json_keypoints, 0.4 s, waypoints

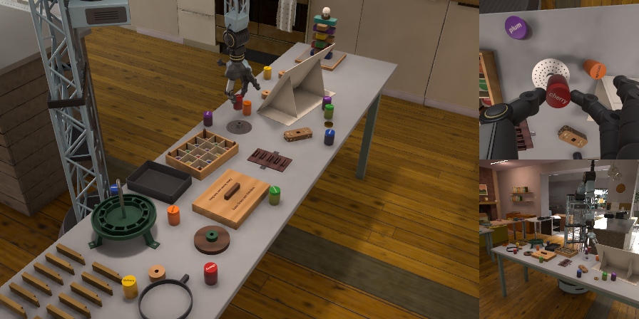R 595 -24 149, 5 3 -100, 75 65 6, 36, tips 0 -32 175, 30 95 177, 0 27 178, -30 108 171. Base. Camera 183 -1881 1194, 18 79 -59, 98 -21 1
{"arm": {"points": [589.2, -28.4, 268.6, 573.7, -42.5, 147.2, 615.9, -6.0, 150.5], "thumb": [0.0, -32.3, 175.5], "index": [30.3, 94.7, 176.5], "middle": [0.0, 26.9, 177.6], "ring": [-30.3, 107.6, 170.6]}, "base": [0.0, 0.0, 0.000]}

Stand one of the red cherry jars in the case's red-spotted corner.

{"arm": {"points": [511.8, -176.7, 257.6, 501.6, -185.6, 136.7, 532.5, -158.9, 139.0], "thumb": [0.0, -24.9, 173.7], "index": [30.3, 94.6, 176.6], "middle": [0.0, 16.2, 174.8], "ring": [-30.3, 107.8, 170.5]}, "base": [0.1, 0.0, 0.000]}
